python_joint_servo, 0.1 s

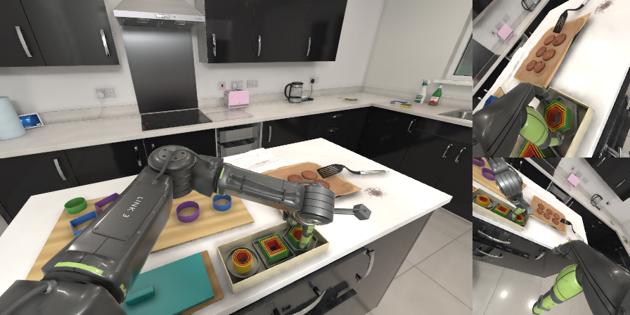R joints 84 55 -42 106 -88 96 -170, 449 -231 1197, 0 0 -100, 76 65 0, 96, tips 15 -12 123, 21 106 124, 4 106 125, -13 107 122, -28 104 102. L joints 96 26 -102 99 57 -86 101, 545 101 984, 1 0 -100, -91 -41 -1, 55, tips 15 -11 124, 24 -81 125, 7 -81 125, -10 -43 56, -22 -42 51. Torso joints 440. Base. Camera 102 46 1439, 76 46 -46, 52 -86 0
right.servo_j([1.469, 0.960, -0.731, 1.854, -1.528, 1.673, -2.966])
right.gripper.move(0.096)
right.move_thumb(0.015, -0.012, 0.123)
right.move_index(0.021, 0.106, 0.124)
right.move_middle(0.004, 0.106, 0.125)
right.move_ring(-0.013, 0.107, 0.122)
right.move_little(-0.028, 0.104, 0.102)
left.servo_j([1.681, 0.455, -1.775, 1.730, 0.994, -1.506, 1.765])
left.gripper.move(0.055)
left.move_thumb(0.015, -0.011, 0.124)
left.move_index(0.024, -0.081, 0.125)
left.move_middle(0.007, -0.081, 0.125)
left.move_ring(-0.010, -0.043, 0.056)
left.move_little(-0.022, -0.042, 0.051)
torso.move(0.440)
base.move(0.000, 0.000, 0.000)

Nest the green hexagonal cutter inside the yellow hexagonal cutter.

left.gripper.move(0.054)
left.move_thumb(0.015, -0.010, 0.125)
left.move_index(0.024, -0.082, 0.125)
left.move_middle(0.007, -0.082, 0.125)
left.move_ring(-0.011, -0.042, 0.056)
